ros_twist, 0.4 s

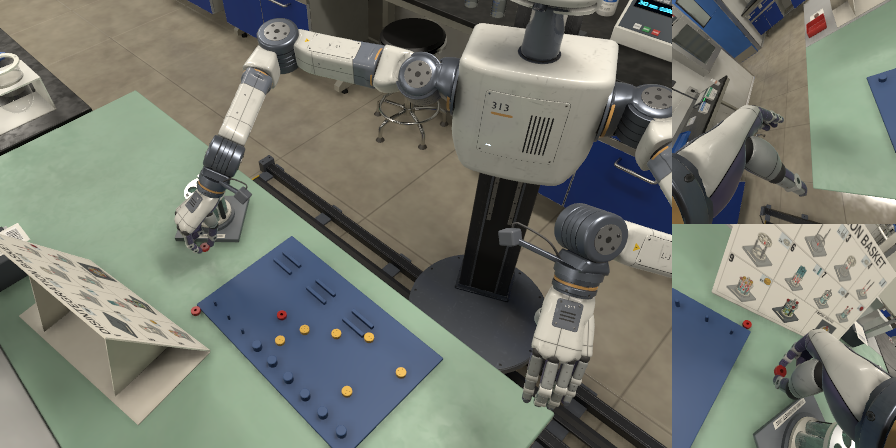R 472 -601 80, 0 0 -100, 85 -52 0, 5, tips 15 33 124, 16 62 125, 6 45 63, -10 41 56, -22 41 51. L 609 112 230, 0 0 -100, -100 0 0, 96, tips 15 12 123, 21 -106 124, 4 -106 125, -13 -107 122, -28 -104 102. Base. Camera 1084 14 1008, -61 -28 -74, -37 93 -6

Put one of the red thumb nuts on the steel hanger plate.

right_twist: {linear: {x: -0.153, y: -0.147, z: 0.129}, angular: {x: 0.00, y: 0.01, z: 0.80}}
right_gripper: {position: 0.000}
right_thumb: {thumb_x: 0.000, thumb_y: 0.000, thumb_z: 0.000}
right_index: {index_x: 0.000, index_y: 0.000, index_z: 0.000}
right_middle: {middle_x: 0.000, middle_y: 0.000, middle_z: 0.000}
right_ring: {ring_x: 0.000, ring_y: 0.000, ring_z: 0.000}
right_little: {little_x: 0.000, little_y: 0.000, little_z: 0.000}
left_twist: {linear: {x: 0.000, y: 0.000, z: 0.000}, angular: {x: 0.00, y: 0.00, z: 0.00}}
left_gripper: {position: 0.096}
left_thumb: {thumb_x: 0.000, thumb_y: 0.000, thumb_z: 0.000}
left_index: {index_x: 0.000, index_y: 0.000, index_z: 0.000}
left_middle: {middle_x: 0.000, middle_y: 0.000, middle_z: 0.000}
left_ring: {ring_x: 0.000, ring_y: 0.000, ring_z: 0.000}
left_little: {little_x: 0.000, little_y: 0.000, little_z: 0.000}
cmd_vel: {linear: {x: 0.000, y: 0.000}, angular: {z: 0.000}}
